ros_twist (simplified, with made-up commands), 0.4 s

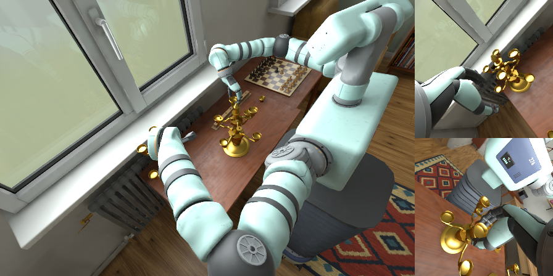R 451 -42 280, 3 4 -100, -96 27 -1, 31, tips 12 17 104, 21 59 105, 6 61 105. L 414 403 373, 0 0 -100, -100 1 0, 53, tips 13 -6 104, 20 -72 105, 6 -72 105. Base. Camera 37 536 909, 46 -41 -79, -76 -64 -11

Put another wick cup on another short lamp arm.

right_twist: {linear: {x: -0.001, y: 0.000, z: -0.028}, angular: {x: 0.01, y: 0.00, z: 0.00}}
right_gripper: {position: 0.013}
right_thumb: {thumb_x: 0.004, thumb_y: 0.001, thumb_z: 0.000}
right_index: {index_x: 0.000, index_y: 0.000, index_z: 0.000}
right_middle: {middle_x: -0.002, middle_y: -0.005, middle_z: -0.001}
left_twist: {linear: {x: 0.000, y: 0.000, z: 0.000}, angular: {x: 0.00, y: 0.00, z: 0.00}}
left_gripper: {position: 0.053}
left_thumb: {thumb_x: 0.000, thumb_y: 0.000, thumb_z: 0.000}
left_index: {index_x: 0.000, index_y: 0.000, index_z: 0.000}
left_middle: {middle_x: 0.000, middle_y: 0.000, middle_z: 0.000}
cmd_vel: {linear: {x: 0.000, y: 0.000}, angular: {z: 0.000}}
